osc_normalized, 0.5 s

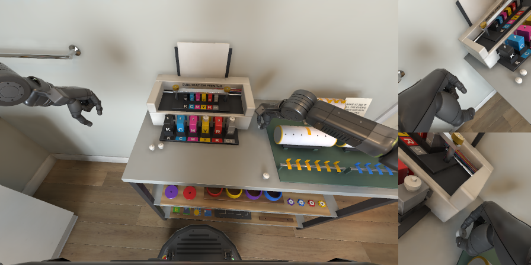R 531 -261 58, 0 0 -100, 99 11 0, 8, tips 15 30 124, 15 61 126, 7 44 68, -10 40 60, -21 41 54. L 442 342 192, 0 -1 -100, -96 27 0, 21, tips 15 -22 124, 15 -72 126, 7 -44 74, -10 -40 66, -21 -39 59. Base. Head 0 50. Camera 79 0 565, 62 0 -78, 0 -100 0

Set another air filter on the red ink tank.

[-0.009, 0.187, 0.559, 0.000, 0.000, 0.000, 1.00, 0.000, 0.000, 0.000, 0.000, 0.000, 0.000, 0.001, 0.004, -0.018, -0.002, 0.008, -0.013, -0.003, 0.003, -0.012, 0.000, 0.000, 0.000, 0.000, 0.000, 0.000, 0.57, 0.000, 0.000, 0.000, 0.000, 0.000, 0.000, 0.000, 0.000, 0.000, 0.000, 0.000, 0.000, 0.000, 0.000, 0.000, 0.000, 0.000, 0.000, 0.000, 0.000]
